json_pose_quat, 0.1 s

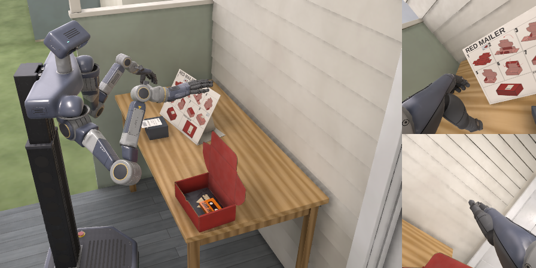R 557 -168 1262, 62 17 -76, 74 20 65, 30, tips 55 104 74, 27 144 97, 4 154 102, -18 145 98, -39 121 87. L 366 583 991, 16 2 -99, -73 -67 -14, 84, tips 15 3 124, 21 -96 126, 4 -96 126, -13 -97 122, -28 -96 107. Base. Camera 410 -1743 2085, 9 85 -52, 99 -11 0
{"right": {"position": [0.557, -0.168, 1.262], "rotation": [0.209, 0.570, 0.746, 0.274], "gripper": 0.030, "thumb": [0.055, 0.104, 0.074], "index": [0.027, 0.144, 0.097], "middle": [0.004, 0.154, 0.102], "ring": [-0.018, 0.145, 0.098], "little": [-0.039, 0.121, 0.087]}, "left": {"position": [0.366, 0.583, 0.991], "rotation": [0.044, -0.911, 0.404, -0.069], "gripper": 0.084, "thumb": [0.015, 0.003, 0.124], "index": [0.021, -0.096, 0.126], "middle": [0.004, -0.096, 0.126], "ring": [-0.013, -0.097, 0.122], "little": [-0.028, -0.096, 0.107]}, "base": [0.000, 0.000, 0.000]}

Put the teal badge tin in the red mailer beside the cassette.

{"right": {"index": [0.027, 0.143, 0.096], "middle": [0.004, 0.153, 0.102], "ring": [-0.017, 0.144, 0.097], "little": [-0.040, 0.123, 0.084]}, "left": {"position": [0.355, 0.627, 0.962], "rotation": [0.036, -0.937, 0.344, -0.056], "ring": [-0.013, -0.096, 0.122], "little": [-0.028, -0.098, 0.106]}}
